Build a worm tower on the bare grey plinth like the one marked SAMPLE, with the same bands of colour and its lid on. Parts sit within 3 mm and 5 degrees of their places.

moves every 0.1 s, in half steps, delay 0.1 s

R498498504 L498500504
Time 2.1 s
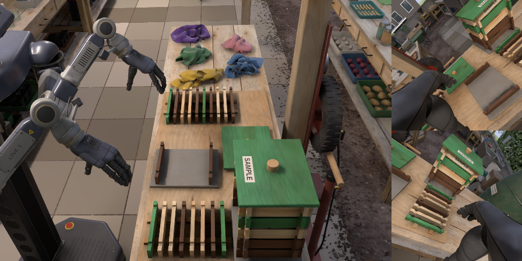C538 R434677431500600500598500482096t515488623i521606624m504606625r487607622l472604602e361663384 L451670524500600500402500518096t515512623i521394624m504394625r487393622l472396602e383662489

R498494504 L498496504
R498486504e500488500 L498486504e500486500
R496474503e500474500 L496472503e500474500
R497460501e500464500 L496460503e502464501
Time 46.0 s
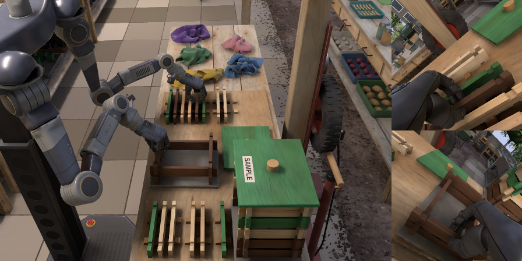C538 R458723506502600501600498496011t515533625i523559625m507559625r490542556l478542551e411693432 L494738603508600500400508503015t515468625i524439625m506439625r490460566l478461559e395706577

R500472496t500496500i500505500m500506500r500499502l500499501 L498504504t500495500i500505500m500504501
R514478469m500504500r500497503l501497503e501486476 Lt500498499i499501500m500499500
R531490440t500501500i500499500m500499500r500499506l500499504e486478450 L497498501t501493498i499502499m500501499r500500499l500499499
R539504421r500500504l500499503e469476439 L497482489t501490497i499504499m500503498r500500497l501500497
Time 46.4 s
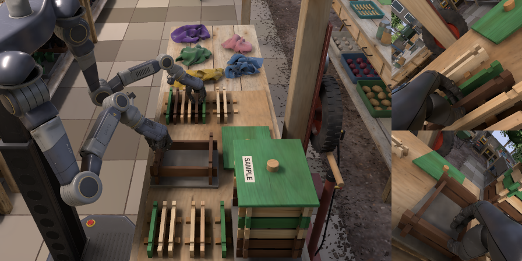C538 R461718501503600501600497496020t515529625i523564625m507564625r490540559l478540553e412692431 L494739603509600500400509503010t515466625i524441626m506441625r490460566l478461559e394706577

R543512414r500500503l500501504 L495462475i499504498l501499497
R542516411498498499500r500500502l501499504 L493448449i499505498m500505498r500500497
R541518413t500501500r500500502l501499504 L490444425500504500500r500500497l501499498
R544520412r500500502e468472454 L488450419502516501500r500500497l500500498
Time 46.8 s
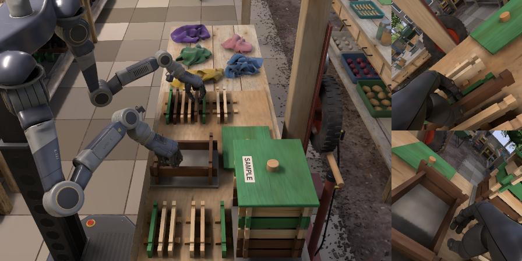C538 R471721482503600501600497497016t515531625i524562625m507562625r490540563l479540558e404687417 L493730595509600500400509503008t515464625i524441625m506441625r490460562l479460556e394706576

R543520414r500500502e474470459 L489458422502528501500r500500497l500500498
R543520414r500500502e477472466 L492464424500534500500
R544520415e483474473 L491468426500536500500r500499497l500499498
R543522417e488476476 L490470425499538502500
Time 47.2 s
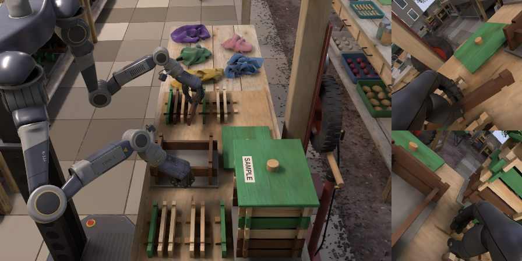C538 R481726463503600501600497497015t515532625i524562625m507562625r490540566l479539560e397680408 L491722577508600499403508524008t515464625i524441625m507441625r490460559l479460554e394706576

R542520416e495476479 L490470425499536502500
R543520414498500499500e500476482 L490472425500536500500r499499499l500499498
R543520417e507474483 L491474423500536500500
R539516426e511478488 L489476422500536500500
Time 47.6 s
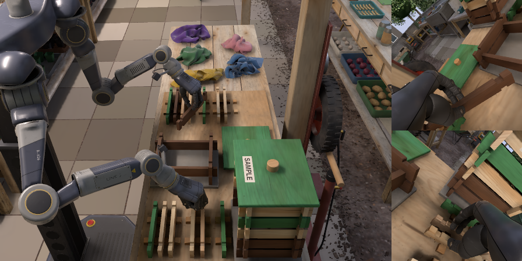C538 R491731444503600500600497497015t515532625i524562625m507562625r490540566l479539560e396675403 L489716560507600498414507551008t515464625i524441625m507441625r490459557l478459551e398706577

R531512440e511482492 L489478422499536502500r500499499
R515506467499500497500e507488495 L491478423499534502500
R502500492e503498499 L491480423500534500500e541486512
L489482422500536500500
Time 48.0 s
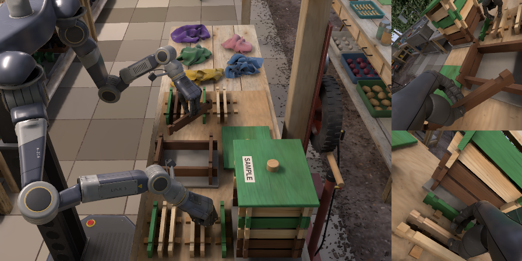C538 R497734433503600500600497497015t515532625i524562625m507562625r490540566l479539560e398671401 L488711544505600496429506570008t515464625i524441625m507441625r490458556l478458551e405704579

L489482422500536500500
L489484422500536500500
L489486422499536502500
L490488420497534501500
